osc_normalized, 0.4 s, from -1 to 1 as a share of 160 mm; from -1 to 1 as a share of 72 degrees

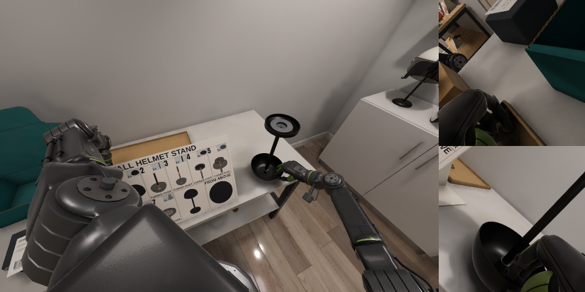R 571 68 49, 9 35 -93, 25 90 37, 0, tips 14 38 124, 23 50 124, 6 52 126, -10 43 56, -22 41 51. L 69 681 -1, -1 1 -100, 75 66 0, 9, tips 18 -29 106, 18 -64 107, 6 -44 68, -10 -40 60, -21 -40 54. Base. Head 37 46. Camera 87 51 673, 55 41 -73, 60 -80 0

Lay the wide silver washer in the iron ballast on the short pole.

[0.000, 0.000, 0.000, 0.000, 0.000, 0.000, 0.99, 0.000, 0.000, 0.000, 0.000, 0.000, 0.000, 0.000, 0.000, 0.000, 0.000, 0.000, 0.000, 0.000, 0.000, 0.000, 0.000, 0.001, 0.097, 0.000, 0.000, 0.000, 1.00, 0.000, 0.000, 0.000, 0.000, 0.000, 0.000, 0.000, -0.007, -0.009, 0.000, -0.003, -0.009, -0.001, -0.004, -0.006, 0.000, 0.000, 0.000, 0.000, 0.000]
